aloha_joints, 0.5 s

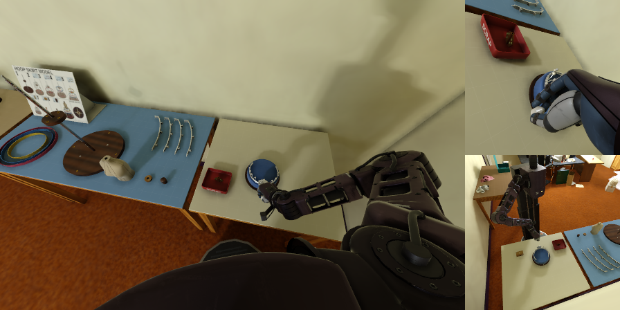R joints 57 58 -124 123 -13 -58 105, 323 -177 100, 0 0 -100, 98 18 0, 7, tips 12 28 104, 20 47 106, 5 49 105, -8 34 50, -18 33 45. Torso joints 795. Base. Head -10 56. Camera 120 -15 754, 55 -9 -83, -17 -99 0
[0.991, 1.009, -2.159, 2.154, -0.222, -1.021, 1.828, 0.09, 0.012, 0.028, 0.104, 0.020, 0.047, 0.106, 0.005, 0.049, 0.105, -0.008, 0.034, 0.050, -0.018, 0.033, 0.045, 0.795, 0.000, 0.000, 0.000, -0.173, 0.976]

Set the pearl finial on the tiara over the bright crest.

[1.347, 1.073, -2.289, 2.004, 0.023, -0.503, 1.460, 0.00, 0.014, 0.041, 0.100, 0.019, 0.040, 0.103, 0.005, 0.044, 0.102, -0.008, 0.035, 0.048, -0.018, 0.035, 0.043, 0.794, 0.000, 0.000, 0.000, -0.173, 0.975]
